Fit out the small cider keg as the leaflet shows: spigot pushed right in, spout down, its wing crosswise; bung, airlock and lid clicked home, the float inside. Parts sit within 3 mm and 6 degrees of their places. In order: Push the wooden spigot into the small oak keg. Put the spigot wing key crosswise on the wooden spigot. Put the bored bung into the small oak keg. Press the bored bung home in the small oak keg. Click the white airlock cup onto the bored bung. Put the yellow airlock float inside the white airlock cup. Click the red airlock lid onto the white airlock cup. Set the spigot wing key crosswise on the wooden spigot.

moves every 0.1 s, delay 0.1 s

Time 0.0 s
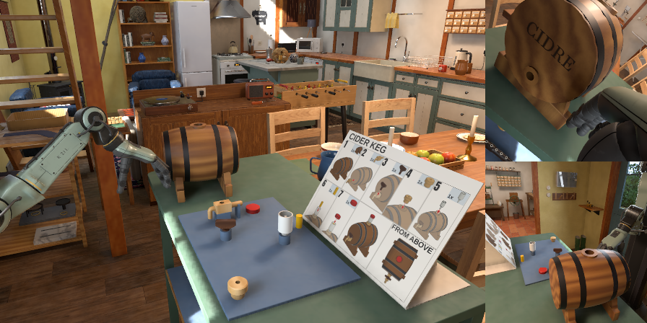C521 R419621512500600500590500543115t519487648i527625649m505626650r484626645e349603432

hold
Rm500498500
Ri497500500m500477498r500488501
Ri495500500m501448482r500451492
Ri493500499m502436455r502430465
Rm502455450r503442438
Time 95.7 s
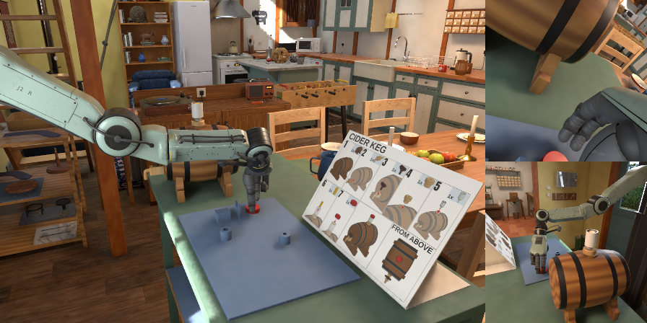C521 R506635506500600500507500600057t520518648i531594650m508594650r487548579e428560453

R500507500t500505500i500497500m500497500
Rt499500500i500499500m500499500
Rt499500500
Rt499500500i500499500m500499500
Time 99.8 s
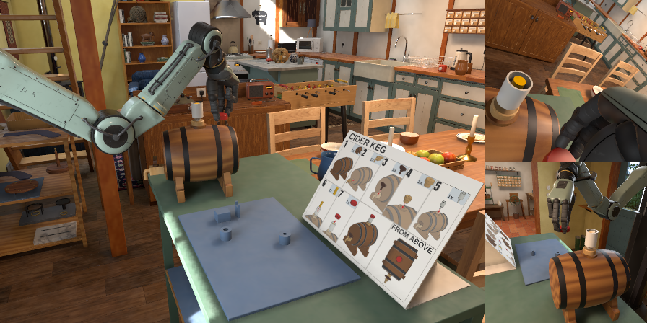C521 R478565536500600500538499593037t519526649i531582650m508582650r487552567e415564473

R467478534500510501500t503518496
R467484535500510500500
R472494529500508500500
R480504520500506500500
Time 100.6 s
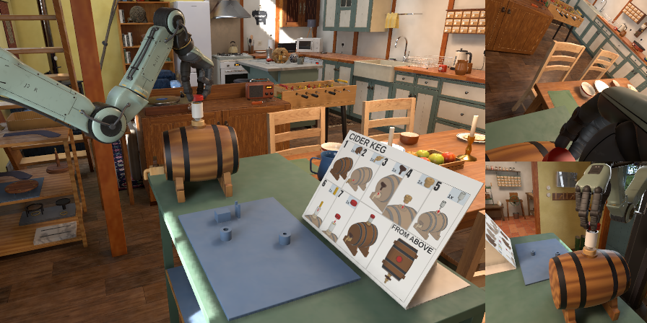C521 R460558555500600501555500584037t520526649i531582650m508582650r487552567e406564486

hold
R500502500
R501504500
R501505499501500500500
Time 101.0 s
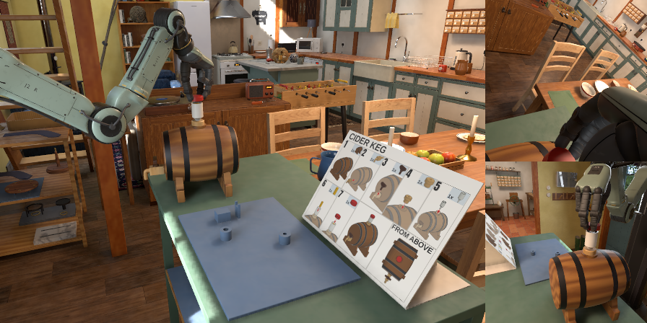C521 R460559555500600501555500584037t520526649i531582650m508582650r487552567e405564486

R500504500
R500504500
R499504500
R500505500
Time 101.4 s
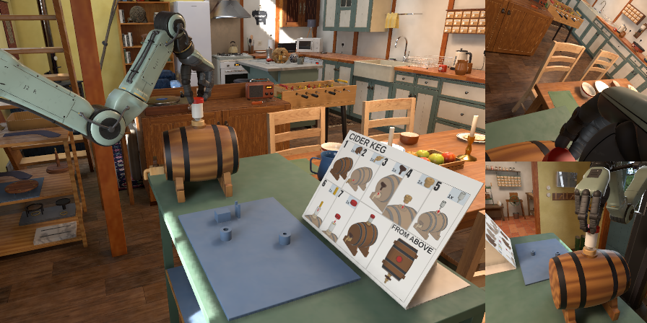C521 R460561555500600501555499584037t520526649i531582650m508582650r487552567e405566485

R500504500
R500504500
hold
hold
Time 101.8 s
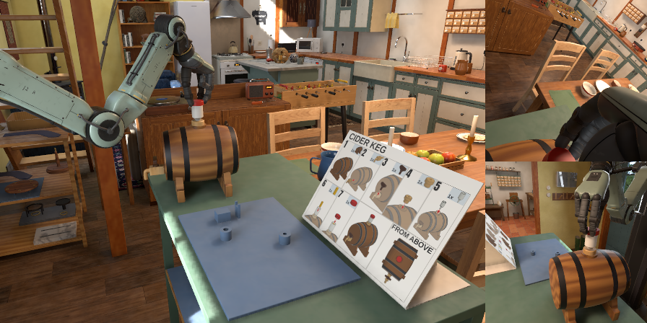C521 R460563555500600501555499584037t520526649i531582650m508582650r487552567e404566484

Rt501516497i499491498m500492498
Rt500507499i499496499m500497499
Rt500499500i500501500m500501500
hold
Ri500501500m500501500
Rt500499500i500501500
Rt500498500i500502500m500502500
Rt500494500i500507500m500508500r500499502
Rt500495500i500507500r500497507
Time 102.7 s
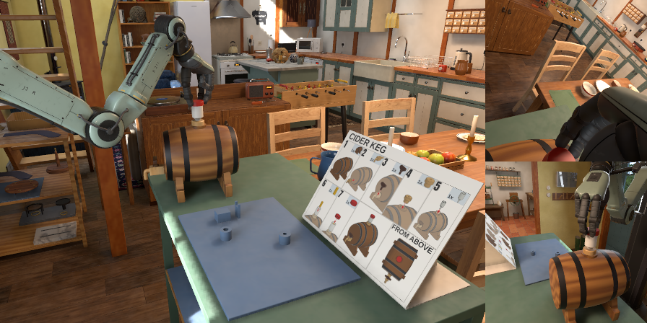C521 R460563555500600501555499584043t519522649i531585650m508585650r487552567e404566484

Rt500498500r500497508
R500499499t500502500r500498508
R500492499r500499505
R500484499r500500503
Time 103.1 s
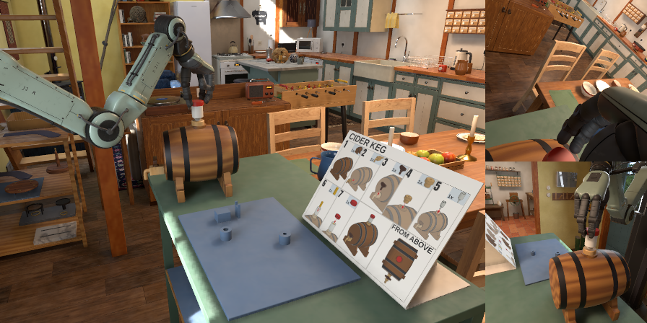C521 R460562555500600501555499584052t519520649i531591650m508591650r487548577e405566485

R496484494r500500502
R491490486
R488498483499500500500
R489505484498500500500
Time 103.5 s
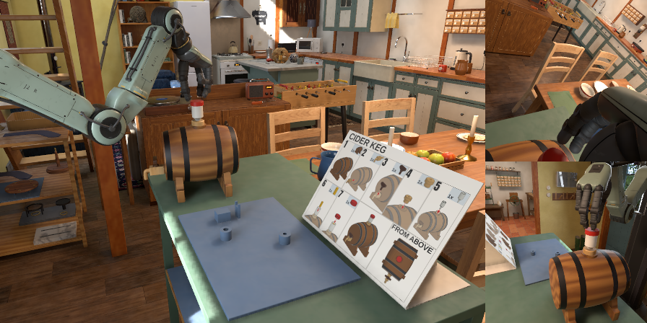C521 R458557551500600502555498584051t519521649i531591650m508592650r487548579e405566484

R493506490
hold
hold
hold
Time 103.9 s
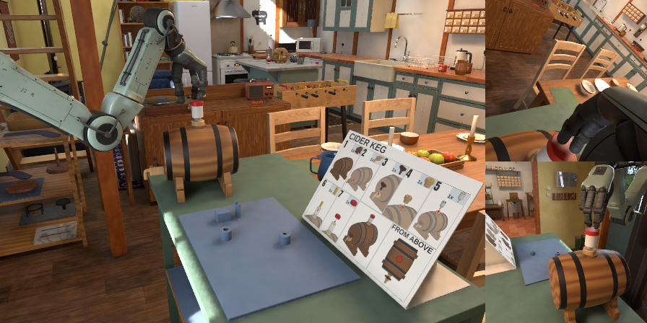C521 R455558548500600500555500584051t519521649i531591650m508592650r487548580e404568483

hold
R500501499
R500504499
R500506500
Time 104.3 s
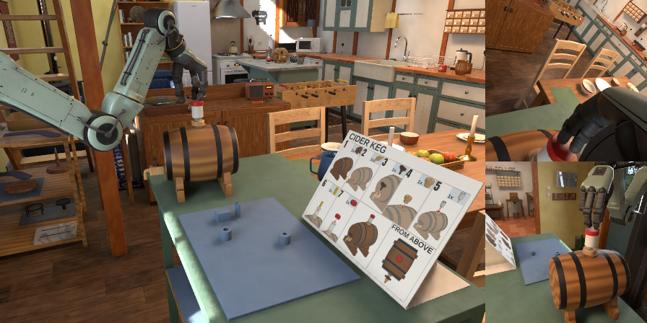C521 R455559548500600500555500584051t519521649i531591650m508592650r487548580e404568483

R500506500
R500508500
R500510500
R500512500
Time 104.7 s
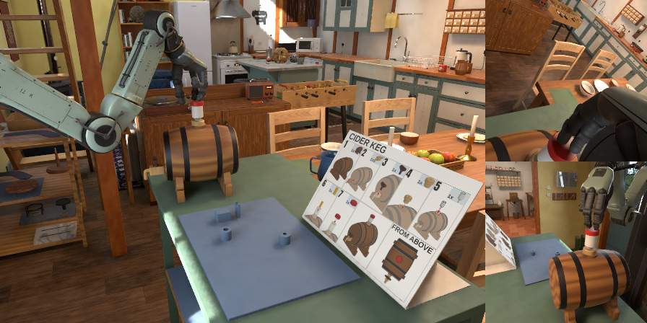C521 R455559548501600502555498584051t519521649i531591650m508591649r487548580e403569482

R500514500i499500500
R500516501
R501518501m501500501
R502501502500500500500i500501501
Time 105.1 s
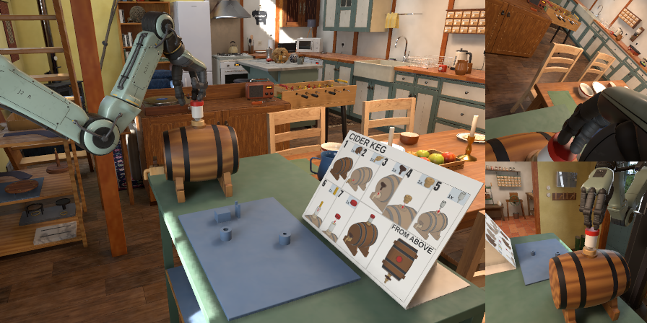C521 R455560548502600504555496584050t519521649i531590649m508590649r487548580e402570481

hold
R502502502498500501500
hold
R499502499m500502500
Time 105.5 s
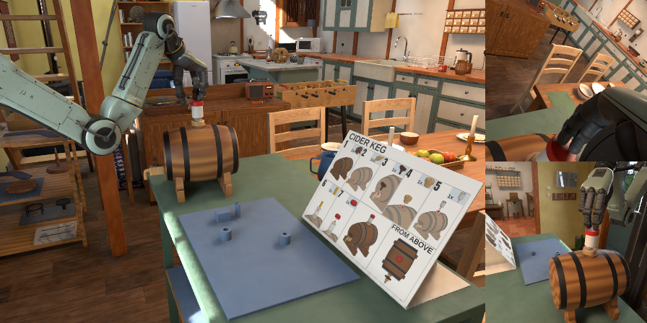C521 R456559548502600504555496584050t519521649i531591650m509590650r487548580e403570481

hold
R500501500
R500495500i500499500m499500501
R500490500m499500500
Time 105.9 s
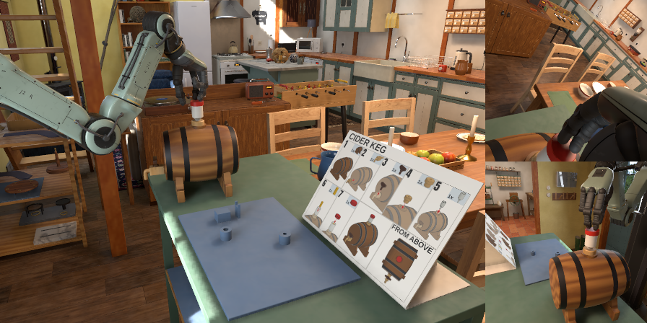C521 R456559548502600503555497584052t519521649i531592650m508592650r487548580e403570482

R500491500
hold
hold
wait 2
R499502499
